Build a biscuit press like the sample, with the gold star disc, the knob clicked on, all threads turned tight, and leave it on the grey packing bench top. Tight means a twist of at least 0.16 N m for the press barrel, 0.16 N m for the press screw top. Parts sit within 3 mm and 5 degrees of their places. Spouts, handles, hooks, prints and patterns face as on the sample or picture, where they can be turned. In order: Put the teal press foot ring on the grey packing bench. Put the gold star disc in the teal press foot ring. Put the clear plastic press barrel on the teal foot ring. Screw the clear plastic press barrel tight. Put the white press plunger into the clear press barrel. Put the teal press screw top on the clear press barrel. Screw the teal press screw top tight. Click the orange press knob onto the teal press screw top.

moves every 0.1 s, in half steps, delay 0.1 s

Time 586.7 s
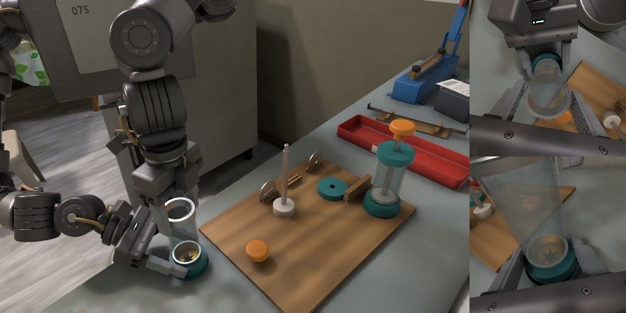C535 R471631353591539484483500402067e352619389 L469605353501600500536499593065e497506402

L500500500500366500500
L500500500500362500500
L500500500500362500500
L501500502500362500500
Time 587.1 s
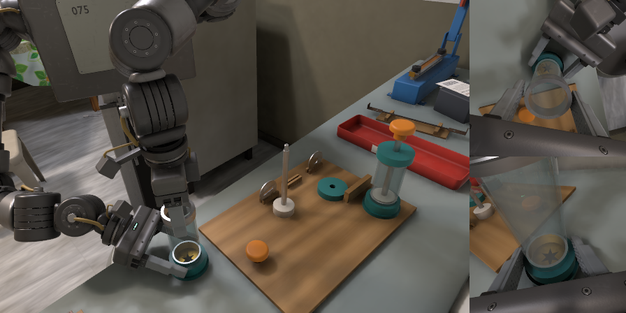C535 R471631353591539484483500402067e352619389 L469605353500600501460499592065e501512401

L501502502500362500500
L500500500500362500500
L500500500500362500500e507518496
L500500500500360500500e502504499
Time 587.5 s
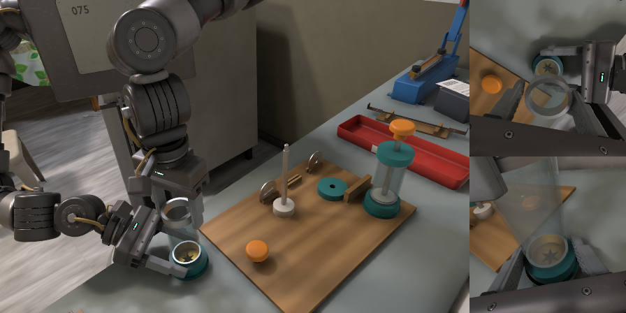C535 R471631353591539484483500402067e352619389 L468606353499600500403499526065e505518400

L500500500499360498500e497498499
L500500500500360500500e500498500
L500500500500362500500e500500500
L500500500500362500500e500502500
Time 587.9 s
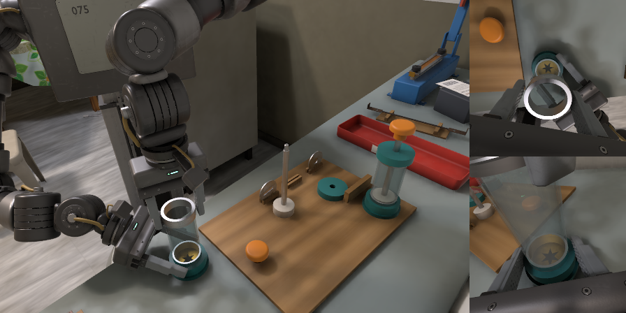C535 R471631353591539484483500402067e352619389 L469606353499600500420499440065e505517400

L500500500500362500500e500500500
L500500500500362500500e500500500
L500500500500360500500e500500500
L500500500500360500500e500500500
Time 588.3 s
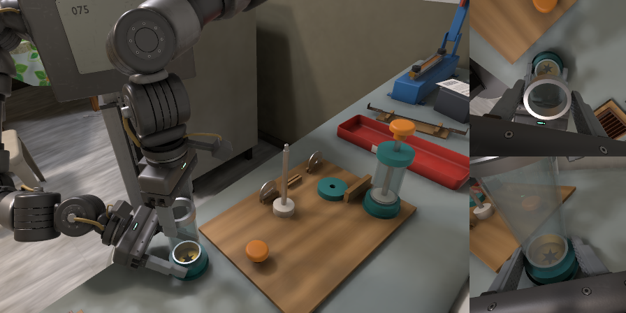C535 R471631353591539484483500402067e352619389 L469606353500600499508499400065e505517400

L500500500501362502500e500500500
L500500500501360502500e500500500
L501500502500362500500e500500500
L501498502500362500500e499502498
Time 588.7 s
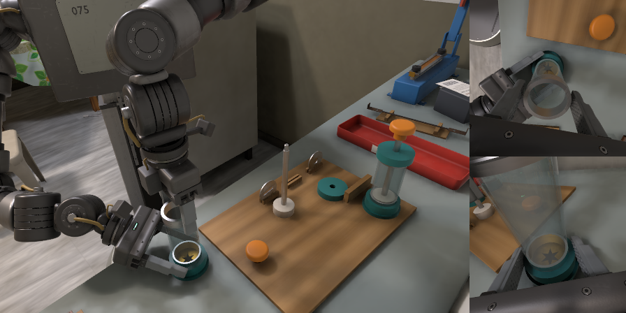C535 R471631353591539484483500402067e352619389 L469606353500600499576500435065e505517400

L500500500500362500500e497500499
L500500500500370500487
L500500500500412500500e499504498
L501500502500458500500
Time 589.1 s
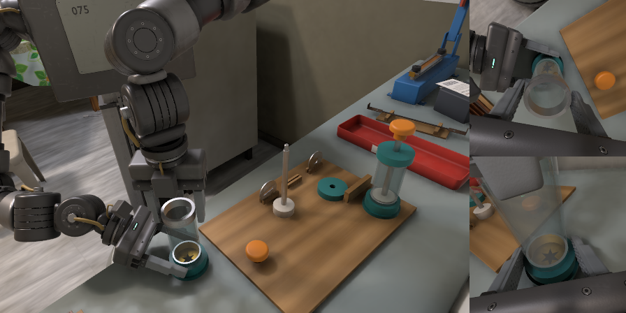C535 R471631353591539484483500402067e352619389 L468605353500600500600500509063e505518400

hold
hold
L500500500
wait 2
L500500500500550500500
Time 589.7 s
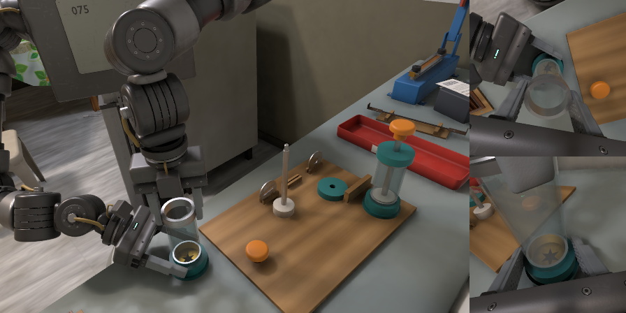C535 R471631353591539484483500402067e352619389 L469605353500600500599500514058e504518400

L500500500500598500500
L500500500500632500500e488468507
L500500500500634500500
L500500500500636500500
